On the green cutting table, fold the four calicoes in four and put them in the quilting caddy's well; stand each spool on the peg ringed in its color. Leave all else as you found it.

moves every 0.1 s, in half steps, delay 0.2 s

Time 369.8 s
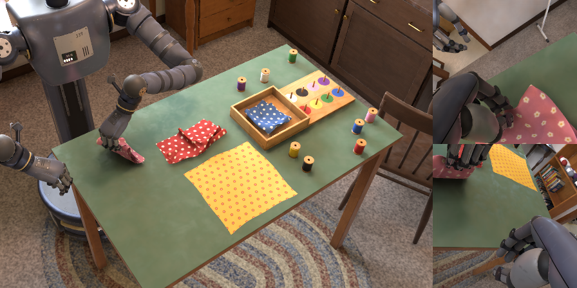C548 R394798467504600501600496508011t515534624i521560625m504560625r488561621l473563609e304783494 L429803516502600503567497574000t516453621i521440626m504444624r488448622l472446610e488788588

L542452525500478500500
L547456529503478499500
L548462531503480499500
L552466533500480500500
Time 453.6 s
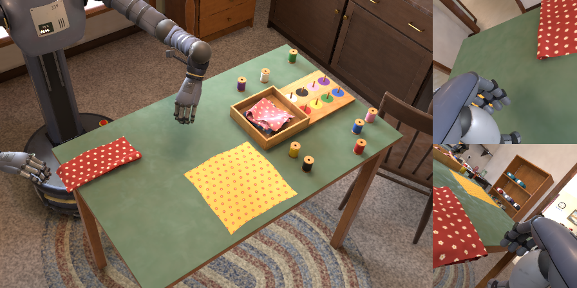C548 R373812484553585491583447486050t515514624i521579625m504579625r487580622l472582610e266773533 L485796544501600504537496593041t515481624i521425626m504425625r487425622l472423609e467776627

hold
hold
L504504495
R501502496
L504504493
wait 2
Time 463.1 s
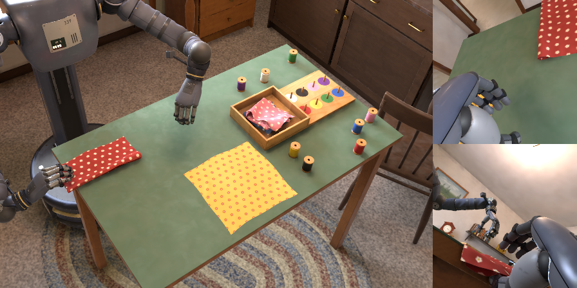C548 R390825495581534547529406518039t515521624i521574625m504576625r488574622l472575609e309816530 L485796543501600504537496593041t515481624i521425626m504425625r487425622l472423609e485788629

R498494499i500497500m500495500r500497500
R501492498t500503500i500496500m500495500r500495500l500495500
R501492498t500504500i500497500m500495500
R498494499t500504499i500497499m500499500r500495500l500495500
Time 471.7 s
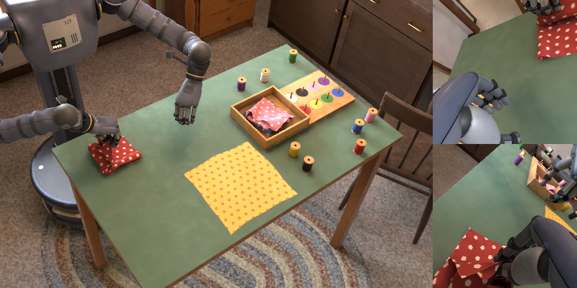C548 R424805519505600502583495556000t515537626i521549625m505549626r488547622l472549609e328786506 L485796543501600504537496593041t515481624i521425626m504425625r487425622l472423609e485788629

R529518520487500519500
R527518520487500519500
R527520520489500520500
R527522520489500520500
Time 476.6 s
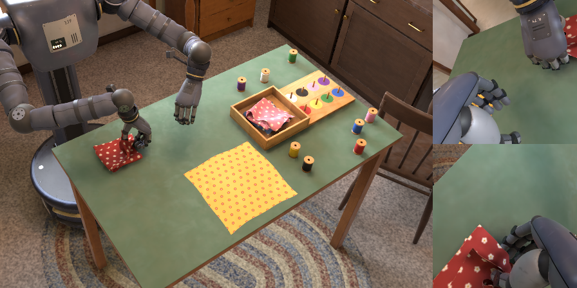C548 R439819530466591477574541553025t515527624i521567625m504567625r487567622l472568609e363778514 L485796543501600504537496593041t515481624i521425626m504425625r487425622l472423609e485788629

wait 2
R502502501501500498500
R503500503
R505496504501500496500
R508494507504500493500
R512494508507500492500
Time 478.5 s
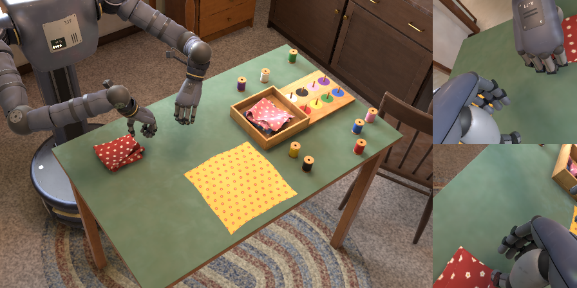C548 R446812535482598488579521557024t515527624i521566625m504566626r487567622l472569609e361780513 L485796543501600504537496593041t515481624i521425626m504425625r487425622l472423609e485788629

hold
R499498496501504498500t500505500i500496500m500494500r500495500l500495500
R498492493501508496500
R493486489501510496500t500505500i500496500r500495500l500495500
R490482486501510496500t500502499i500499499m500499499
R486480478499512496500t500509498i500496499m500497499
R484480473499512496500t500502500i500499500m500499500
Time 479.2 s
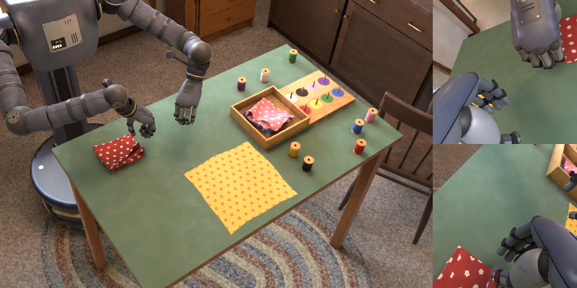C548 R445811534484598490582519554016t515531624i521563625m504561626r487563622l472565609e359780512 L485796543501600504537496593041t515481624i521425626m504425625r487425622l472423609e485788629

R479482468501510496500t501508498i500496499m500498499
R475482462502510494500t501513495i500493498m500497498
R470484458502510494500t500496501i500500501m500502500
R467486459501510496500i500503502
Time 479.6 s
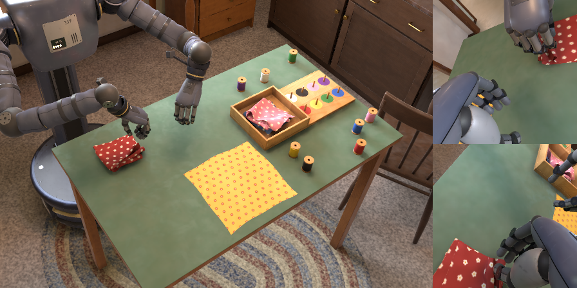C548 R442806528486599491587516546007t515537623i521560625m504559625r487561622l472563609e354779510 L485796543501600504537496593041t515481624i521425626m504425625r487425622l472423609e485788629

R468488457501510496500t499490503 L494502500500506500500
R468488457501510496500m500501501 L486502497500510500500
R466490457501510496500 L479504495500512500500
R464492456501510496500 L471504492500514500500
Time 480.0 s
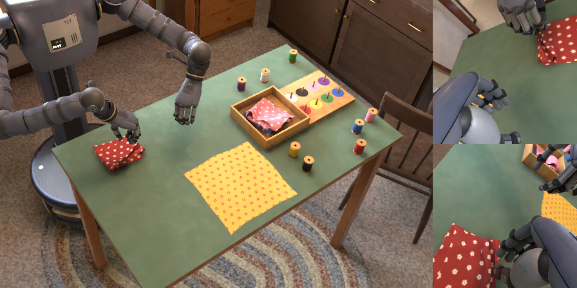C548 R435802519489599493591512540011t515534624i521560625m504560625r487561622l472563609e346778506 L484796543501600504539496592041t515481624i521425626m504425625r487425622l472423609e485788629

R464494456501510496500e458488488 L464504488500514500500
R464494456501510496500e459490490 L458504486500512500500
R464496456501510496500e460494493 L453506484500512500500
R466496459501510496500 L449506482500512500500
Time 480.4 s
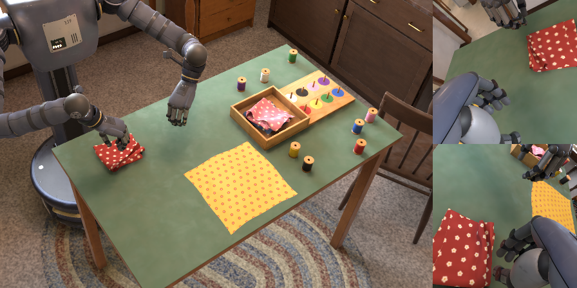C548 R429800511492600495594509534012t515533624i521560626m504561625r487561622l472563609e336778504 L480796542501600504546496589041t515481624i521425626m504425625r487425622l472423609e484789626

R464496458501512496500 L446506479500514500500
R464498458501512496500 L448506480500514500500
R464500458501510496500 L448508480500512500500
R464500458501510496500 L448508480497512501500
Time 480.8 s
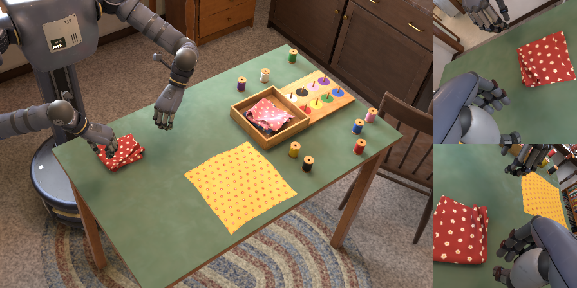C548 R421798501495600497597506525012t515533624i521560626m504561625r487561622l472563609e327777503 L468797537502600504555496583041t515481624i521425626m504425625r487425622l472423609e482790621

R464498458501510496500 L448510480497512501500
R464500458501510496500 L448510480500512500500
R464500458501510496500 L448510480500514500500
R462500457501510496500 L448512480500514500500
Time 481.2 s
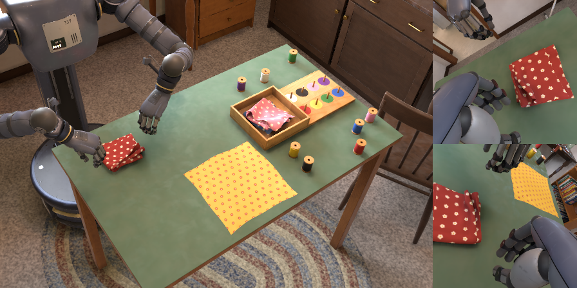C548 R413798492498600498598503518012t515533624i521560626m504561625r487561622l472563609e319778503 L457798533502600503563497578041t515481624i521425626m504425625r487425622l472423609e478791615

R461502459501510496500 L450512479500512500500
R463502460501512496500 L450512479500512500500
R463502460501512496500 L450514479499512502500
R464502462501510496500 L450514479499512502500
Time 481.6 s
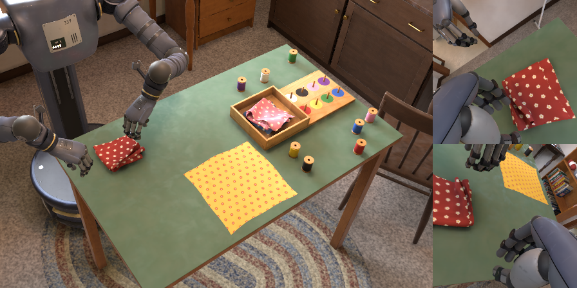C548 R405797483501600499599499511012t515533624i521560626m504561625r487561622l472563609e312777504 L445800528503600503570496571041t515481624i521425626m504425625r487425622l472423609e474792609

R469504468501506498500 L450514479500512500500
R472502471500504500500 L450516479498514499500
R477502475500502500500 L451518477498514499500e483492475
R481502481 L453520477500512500500e489484475
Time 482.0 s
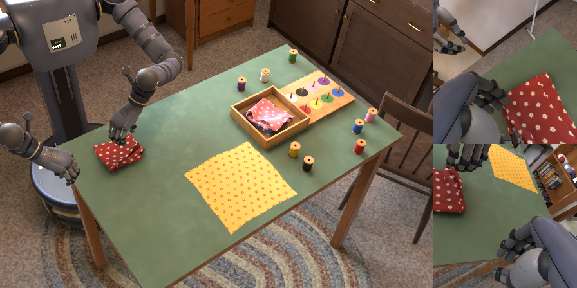C548 R398797476503600500600497504012t515533624i521560626m504561625r487561622l472563609e306777505 L436802524502600503575496565041t515481624i521425626m504425625r487425622l472423609e469793602

R486504485 L457518479500510500500e487486476
R489504488 L462520483499510502500
R496502494 L467518485
L475516487
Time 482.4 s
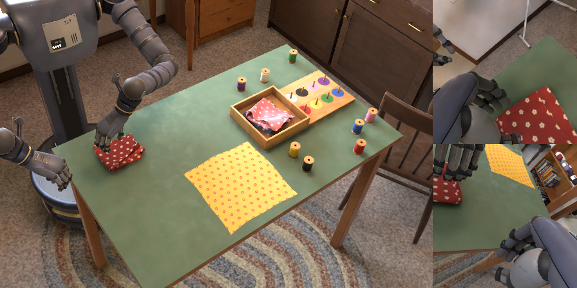C548 R393798470503600500600497502012t515533624i521560626m504561625r487561622l472563609e304777505 L424806519503600502582496557041t515481624i521425626m504425625r487425622l472423609e466791597

L482512490
L490512492
L495508496
hold
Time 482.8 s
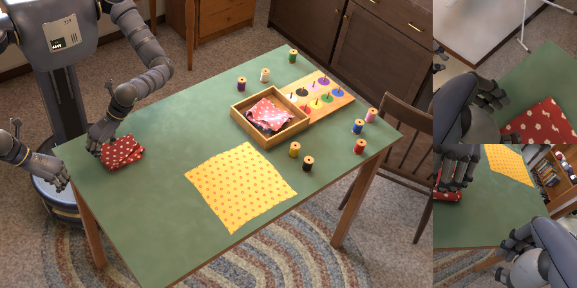C548 R392798469503600500600497503012t515533624i521560626m504561625r487561622l472563609e303776505 L419809516503600502583497555041t515481624i521425626m504425625r487425622l472423609e462792594

hold
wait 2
L500502500
L499500504
hold
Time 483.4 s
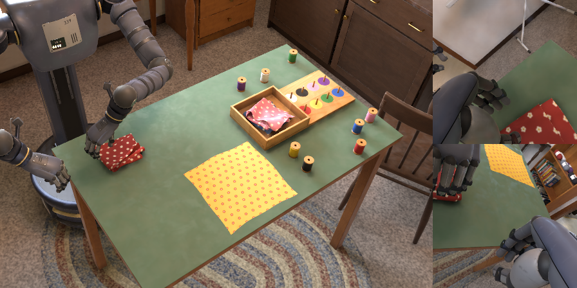C548 R392798469503600500600497503012t515533624i521560626m504561625r487561622l472563609e303776505 L418810515502600502583497555041t515481624i521425626m504425625r487425622l472423609e461792594

hold
hold
L498518495
L497532490501500498500
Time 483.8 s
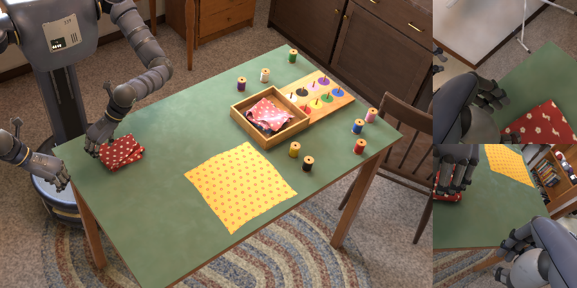C548 R392797469503600500600497503012t515533624i521560626m504561625r487561622l472563609e303776505 L417810515502600502583497555041t515481624i521425626m504425625r487425622l472423609e462792594

L496538492
L499538497
L502536501
L504532501
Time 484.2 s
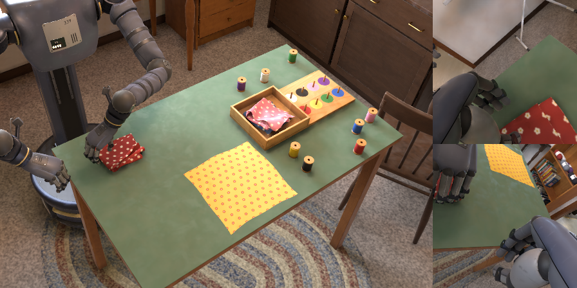C548 R392798469503600500600497503012t515533624i521560626m504561625r487561622l472563609e303776505 L417816514503600502583496555041t515481624i521425626m504425625r487425622l472423609e460793594

L502526501
L500522500
L500516500
L502510501t500498500i500501500r500502500l500502500
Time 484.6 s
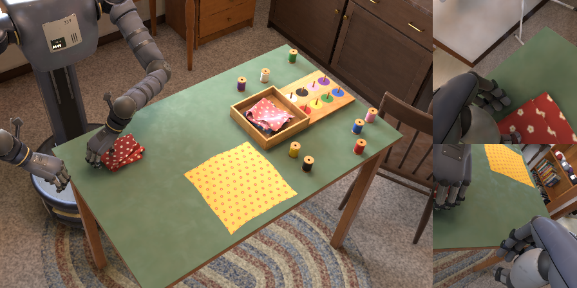C548 R392798469503600500600497503012t515533624i521560626m504561625r487561622l472563609e303776505 L417822514503600502583496555041t515481624i521425626m504425625r487425622l472423609e459796595

Lt500494499i500504499m500501500r500506500l500506500
L503504503t500496500i500504500m500503500r500504500l500503500
L503504503t500494499i500503499m500501500r500504500l501504500
Lt501487497i500506499m500503499r500503500
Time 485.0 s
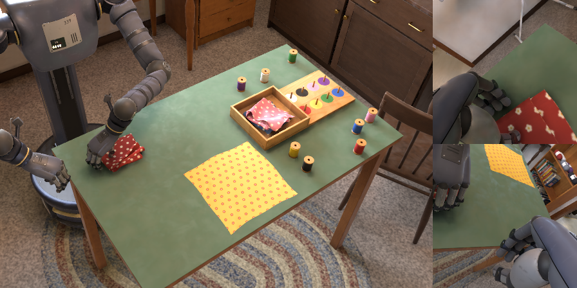C548 R392798469503600500600497503012t515533624i521560626m504561625r487561622l472563609e303776505 L417823514503600502583496555036t515478624i521428625m504426625r487428622l472427609e459797596

L504504501t502478494i500512497m500506498r500503500l500503500
L504502501t502479493i500512497m500507498r500502500
L503502503t502483495i500510498m500507499r500503500l500503500
L503500503t498513506i500496503m500501502
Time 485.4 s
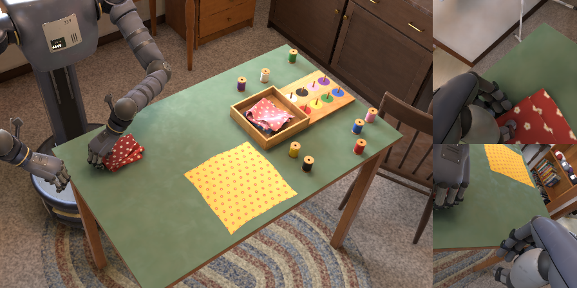C548 R392798469503600500600497503012t515533624i521560626m504561625r487561622l472563609e303776505 L418823514503600502583496555012t516461620i521437623m504431624r487432622l472430609e459797596

L503502503t498518506i500493503m500501502
L504502501t499507503i500498501m500499501r500504500l500504500
L504502501t501485495i500508497m500504498r500505500l500505500
L504502501t503473490i499514496m501506498
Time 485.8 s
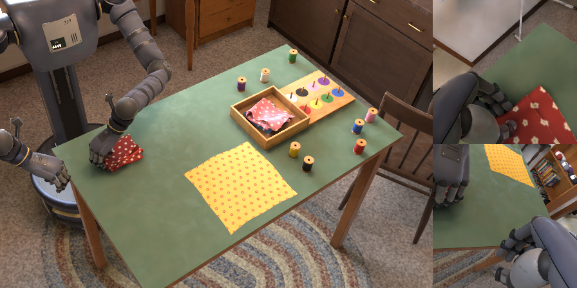C548 R392798469503600500600497503012t515533624i521560626m504561625r487561622l472563609e303776505 L418823515503600502583496555015t515465623i521436625m504434625r487435622l473432609e460797597

L503502503t503477490i499513496m501507498
L505502504t502484492r500501500l500501500
Lt502485493i500513496m500505499r500502500l500502500
L504502501t502485493
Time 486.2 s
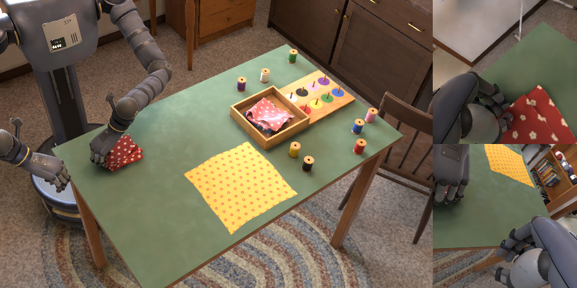C548 R392798469503600500600497503012t515533624i521560626m504561625r487561622l472563609e303776505 L419823515503600502583496555000t516453620i520440624m505439623r487439622l472437609e460797597

L504502501t502484492i500514495m500505499r500502500l500502500
L506504502t502483492i499515495r500502500l500502500
L506504502i499515494m500505498r500502500l500502500
Lm500506498l500502500
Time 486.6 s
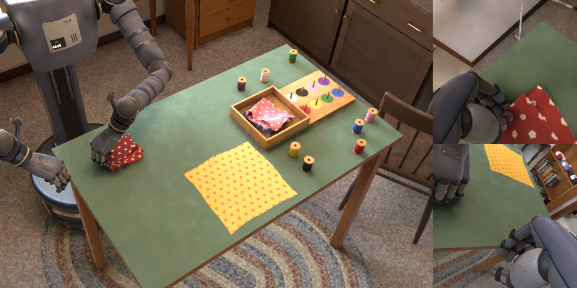C548 R392798469503600500600497503012t515533624i521560626m504561625r487561622l472563609e303776505 L419823516503600502583496555000t516453620i521440625m504440624r487442622l472440609e461797598

Lt502482491i499516494r500502500
L502504501
Ll500501500
Li499517494m500506498
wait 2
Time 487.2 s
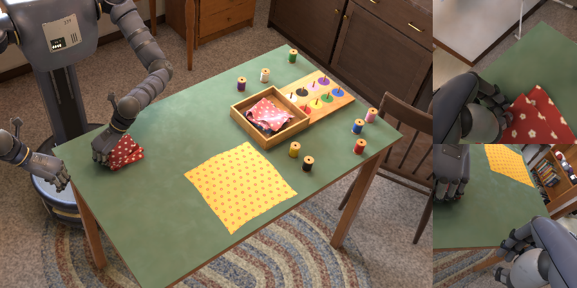C548 R392797469503600500600497503012t515533624i521560626m504561625r487561622l472563609e303776505 L420823516503600502583496555000t516452620i521440625m504440624r487444622l472442609e461797598

Lt503481490i500517493m501507497r500501500l500501500
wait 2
L502502501
L502498501
L502494501
L502488501
L503482503
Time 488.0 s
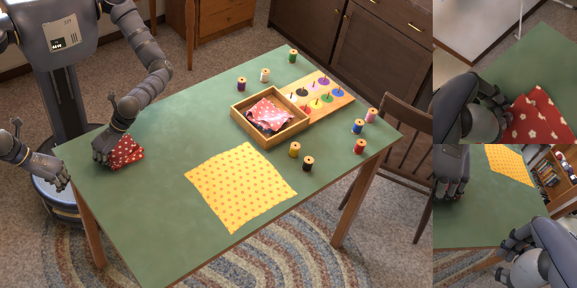C548 R392798469503600500600497503012t515533624i521560626m504561625r487561622l472563609e303776505 L420823516503600502583496555000t516453621i520440625m505441624r487445622l472443609e461797598

L505476504
L509472505
L510468508
L510470508
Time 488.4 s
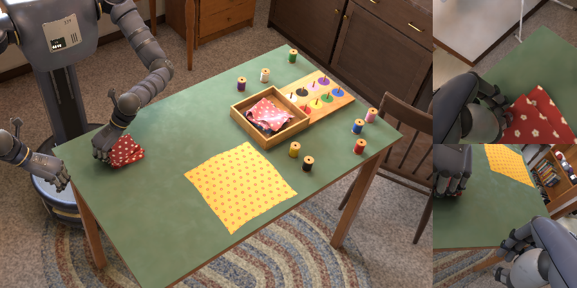C548 R392798469503600500600497503012t515533624i521560626m504561625r487561622l472563609e303776505 L420820516503600502583496555000t516453621i520440625m505441624r487445622l472444609e462796597

L507482504
hold
hold
hold
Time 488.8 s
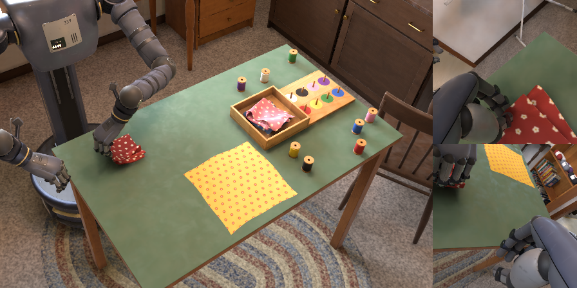C548 R392797469503600500600497503012t515533624i521560626m504561625r487561622l472563609e303776505 L422813518503600502583496555000t516453621i520440625m505441624r487445622l472444609e464794597

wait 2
L504494501500492500500
L505486504500482500500
L508478507500478500500
L510474508500478500500
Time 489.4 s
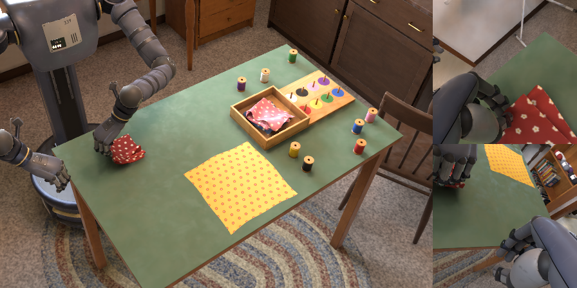C548 R392798469503600500600497503012t515533624i521560626m504561625r487561622l472563609e303776505 L422813518503600502583496556000t516453621i520440625m505441624r487445622l472444609e464794597

L516466510500478500500
L518460515500480500500
L523456519500480500500
L526452522500478500500
